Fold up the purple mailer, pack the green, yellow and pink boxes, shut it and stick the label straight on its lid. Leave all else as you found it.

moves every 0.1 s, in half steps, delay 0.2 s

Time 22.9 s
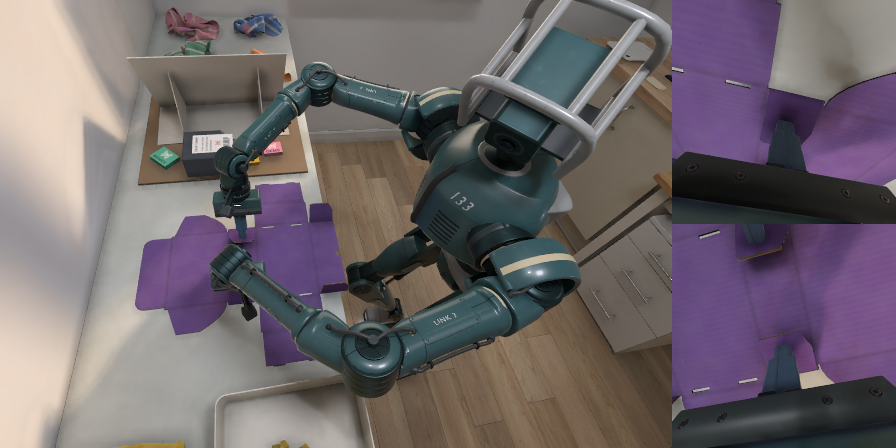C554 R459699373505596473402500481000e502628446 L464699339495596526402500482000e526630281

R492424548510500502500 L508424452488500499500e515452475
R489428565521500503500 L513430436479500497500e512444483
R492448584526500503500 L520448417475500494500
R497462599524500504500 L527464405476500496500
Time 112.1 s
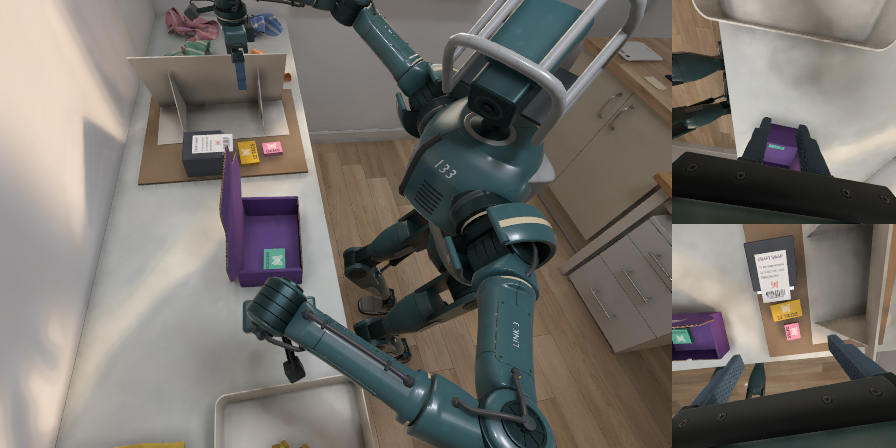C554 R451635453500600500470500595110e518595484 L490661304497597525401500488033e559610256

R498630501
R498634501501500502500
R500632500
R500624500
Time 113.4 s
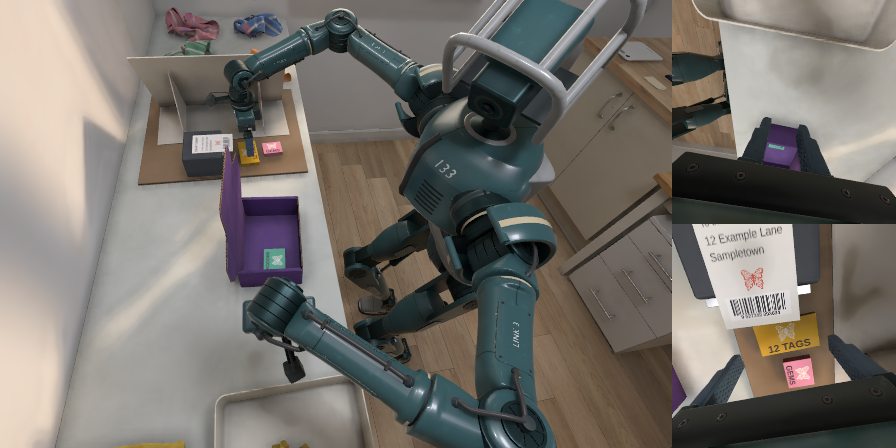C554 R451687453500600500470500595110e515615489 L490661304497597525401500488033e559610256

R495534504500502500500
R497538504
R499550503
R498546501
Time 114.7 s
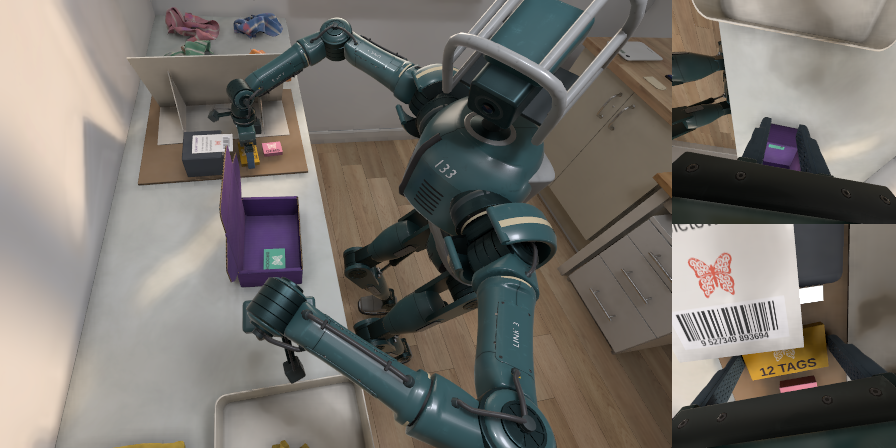C554 R450701454500600500471500596105e512620487 L490661304497597525401500488033e559610256

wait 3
R500500500500500500490
R501490497
R505446482
R512398465500496500500
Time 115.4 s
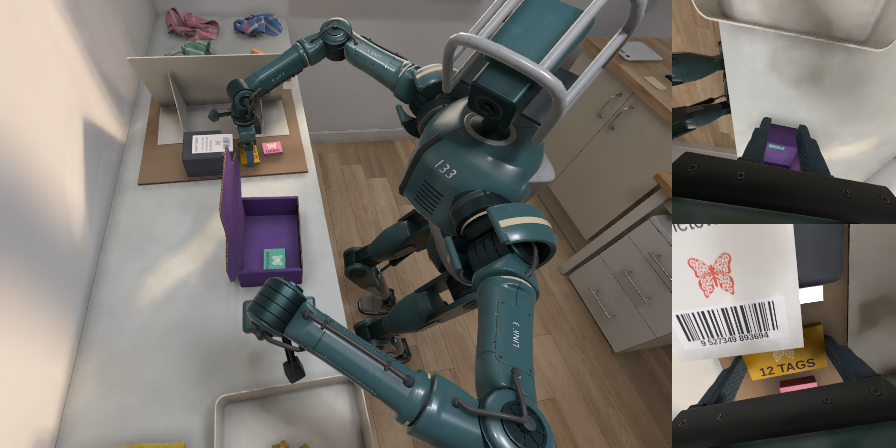C554 R450701454500600500471500596097e513620487 L490661304497597525401500488033e559610256

R528382448500478500500
R547394437502458499500e515450504
R571426426501438497500e515460504
R586456416499424498500e512472503
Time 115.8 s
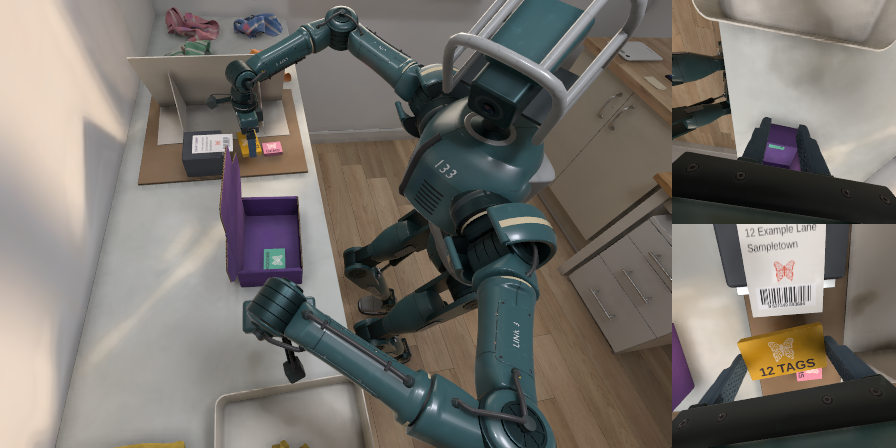C554 R455681446499600500461500592097e515613489 L490661304497597525401500488033e559610256

R588478406499418498500
R580488395500416500500
R556498382500416500500
R528504371499416498500
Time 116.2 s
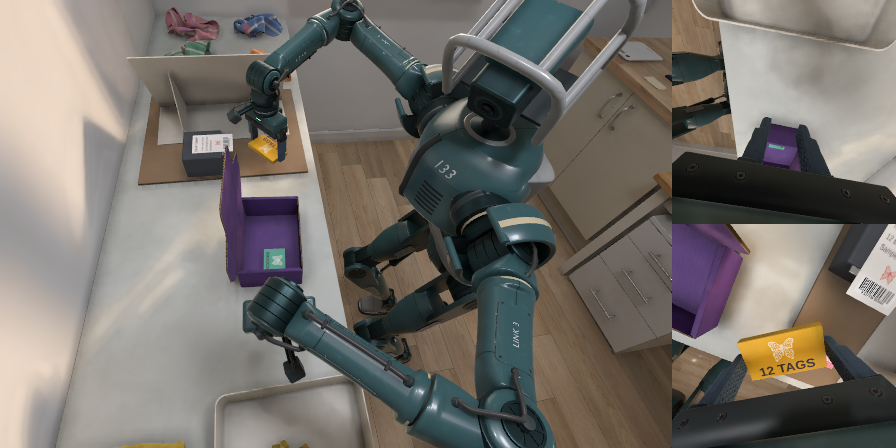C554 R472672428499600500419499558097e517606489 L490661304497597525401500488033e559610256

R506510366499418498500e440494398
R493514366499426498500
R489524372500454500500
R490532387498484501500
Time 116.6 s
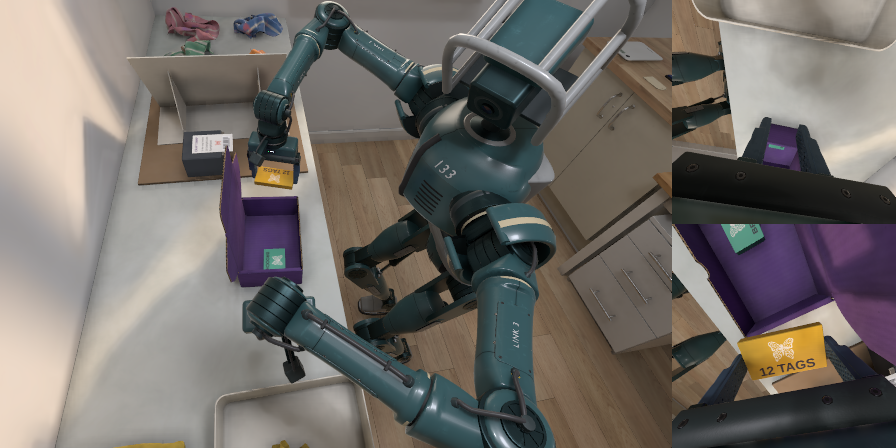C554 R478673401500600501400500502097e507604473 L490661304497597525401500488033e559610256

R493522430498498501500
R497508475
R497500499
hold
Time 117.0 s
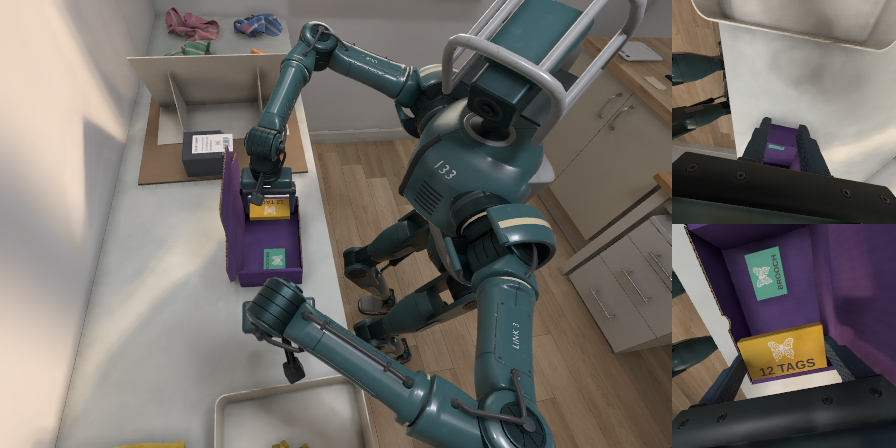C554 R477678382500600501401500488097e499607452 L490661304497597525401500488033e559610256

R498504501
R500518500
R498536501
R498560501
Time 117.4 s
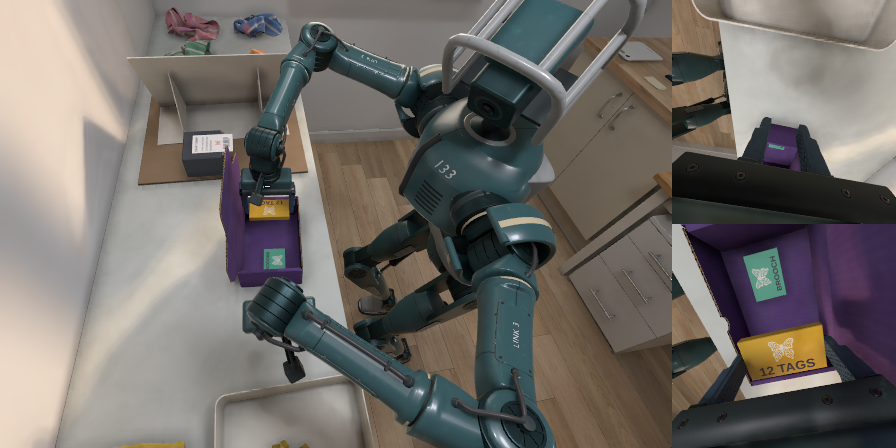C554 R476679382500600500401500488097e499608452 L490661304497597525401500488033e559610256

R500576500
R500578500
R501572502
R500554500
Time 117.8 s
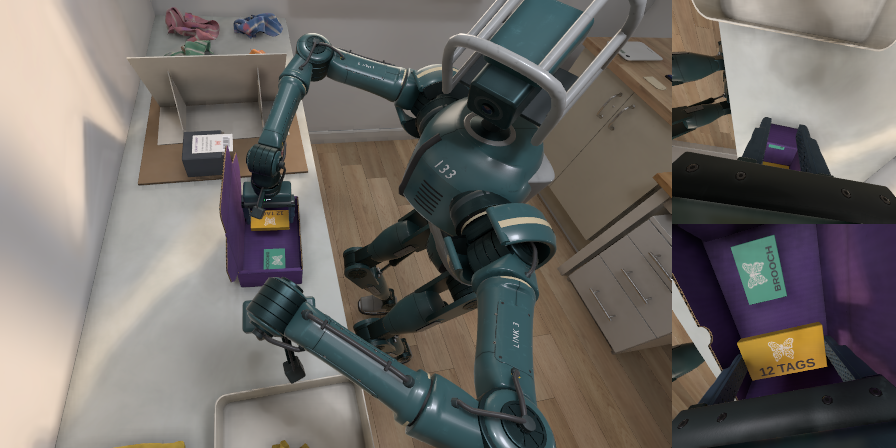C554 R476692382500600500401500488097e498614451 L490661304497597525401500488033e559610256

R500536500
R500516500
R500504500
R500500500
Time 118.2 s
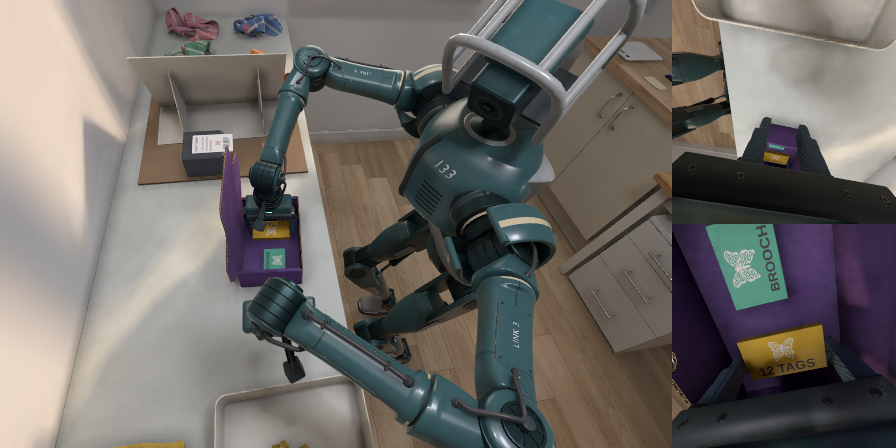C554 R476702382500600500401500488097e497620450 L490661304497597525401500488033e559610256

hold
R500500500500500500510
R500500500500500500506
hold
hold
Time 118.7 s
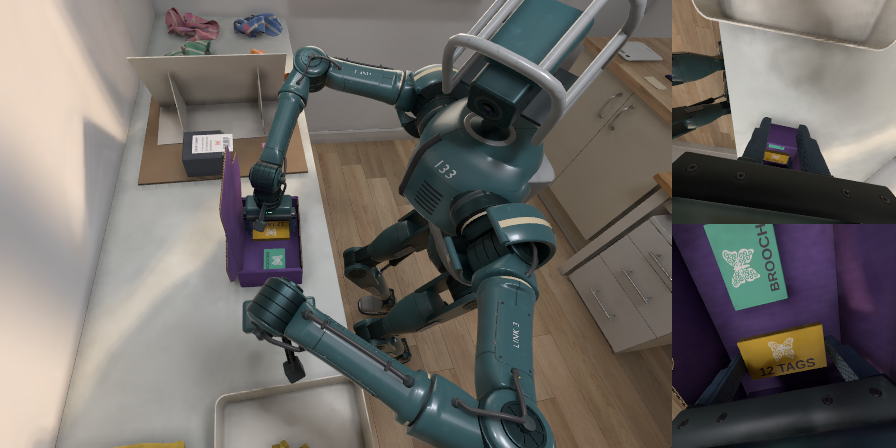C554 R476702382500600500401500488105e497620450 L490661304497597525401500488033e559610256

R500494500e500488496
R500470500e502476499
R500442500
R500426500
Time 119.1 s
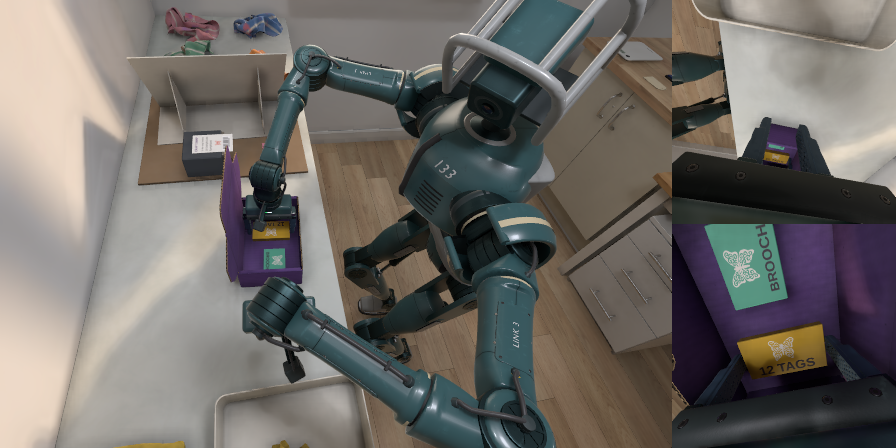C554 R476701382500600500401500488103e497620449 L490661304497597525401500488033e559610256

R500416500
R500416500
R500420509
R495448554500496500500
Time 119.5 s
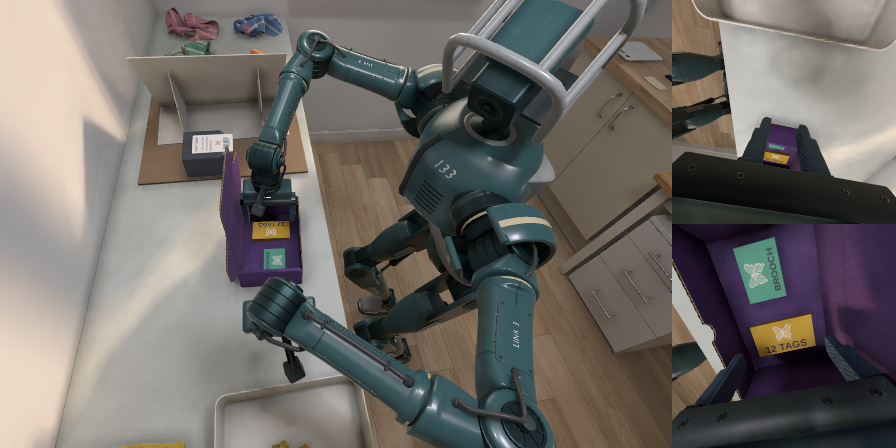C554 R476685382500600500401500488103e498612451 L490661304497597525401500488033e559610256

R491480605500494500500
R488498630500492500500e538498606
R488498630500492500500
R488496630502492499500
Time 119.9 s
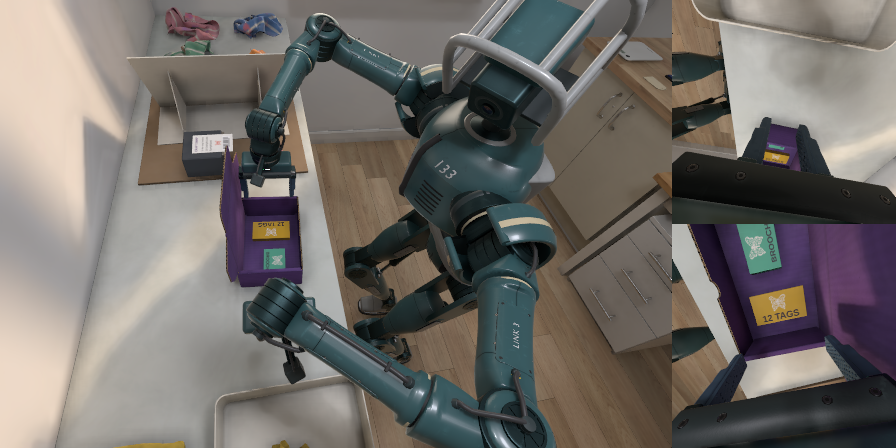C554 R475676397500600500401500485103e502607462 L490661304497597525401500488033e559610255

R489498632502492499500
R489498634502492499500
R488498630500494500500e559512571
R488506630502494499500
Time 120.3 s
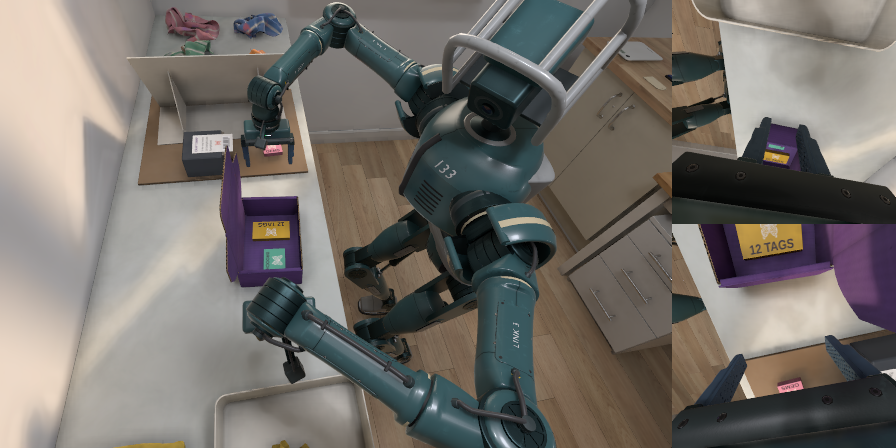C554 R472676424500600500402500479103e512609484 L490661304497597526401500488033e559610255

R490520625502494499500
R490550612502496499500
R492572593
R495554554
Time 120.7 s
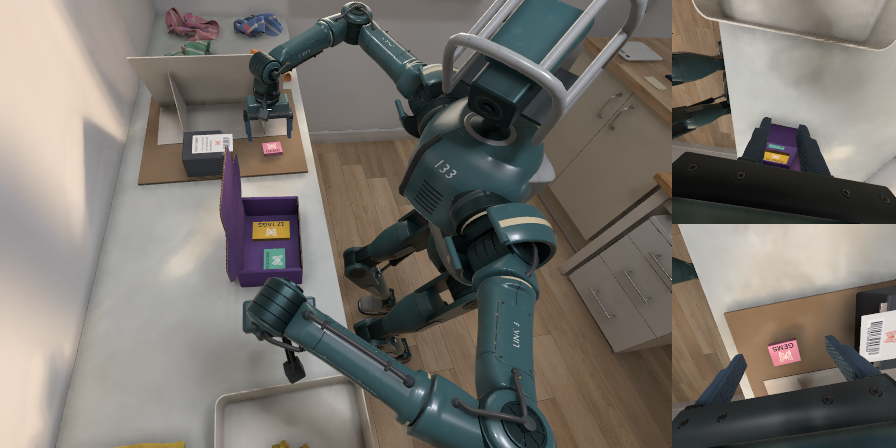C554 R469677448500600500403500475103e524613498 L490661304497597526401500488033e559610255

R498520519
hold
hold
hold
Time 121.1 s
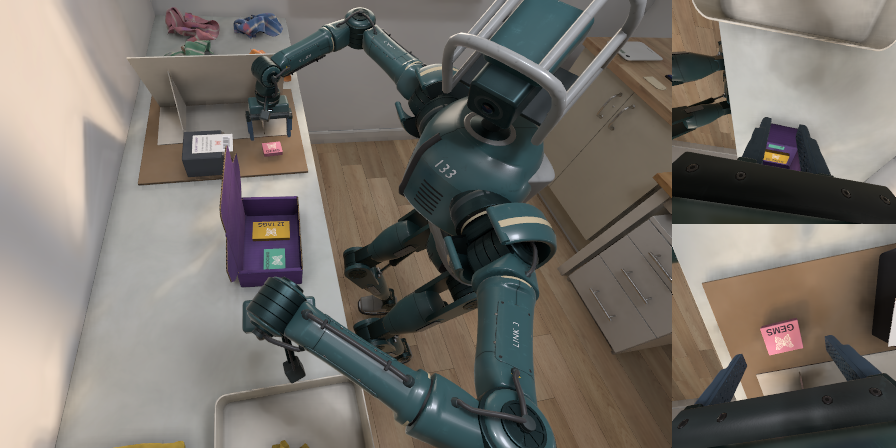C554 R468687461500600500403500474103e528618502 L490661304497597525401500488033e559610256

hold
R501498497
hold
hold
hold
